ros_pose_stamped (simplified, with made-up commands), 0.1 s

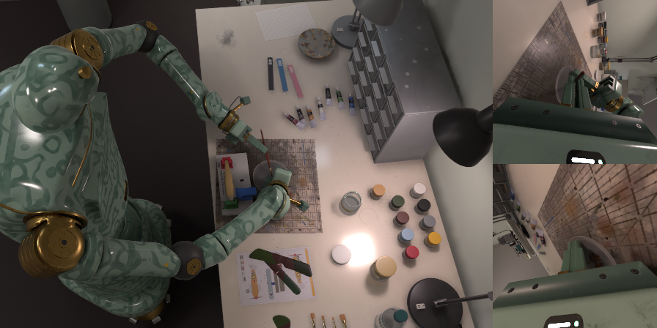R 611 79 17, 27 69 -67, -24 -63 -74, 0. L 549 149 62, 76 -49 -44, 11 -56 82, 4. Base. Camera 422 -522 1354, 5 43 -90, 100 -6 3
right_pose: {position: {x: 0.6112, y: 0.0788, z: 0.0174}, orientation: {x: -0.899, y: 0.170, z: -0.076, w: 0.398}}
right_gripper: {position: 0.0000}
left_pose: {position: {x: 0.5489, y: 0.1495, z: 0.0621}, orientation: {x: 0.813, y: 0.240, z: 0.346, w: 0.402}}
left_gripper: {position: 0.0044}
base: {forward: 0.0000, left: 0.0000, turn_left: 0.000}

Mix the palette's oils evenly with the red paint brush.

right_pose: {position: {x: 0.6105, y: 0.0791, z: 0.0093}, orientation: {x: -0.901, y: 0.170, z: -0.074, w: 0.392}}
left_pose: {position: {x: 0.5520, y: 0.1330, z: 0.0617}, orientation: {x: 0.815, y: 0.241, z: 0.344, w: 0.399}}
left_gripper: {position: 0.0000}
